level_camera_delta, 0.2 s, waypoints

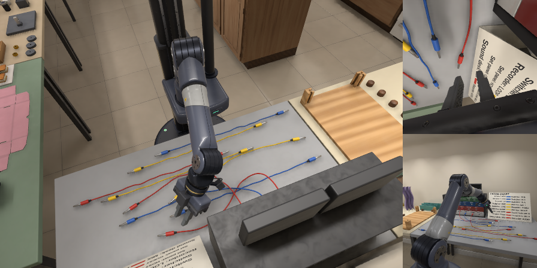R -110 776 232, -40 82 -42, 64 -8 -77, 26. Base. Camera 886, -5 82 58, 100 6 0

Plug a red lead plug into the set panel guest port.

R468512489500518499500
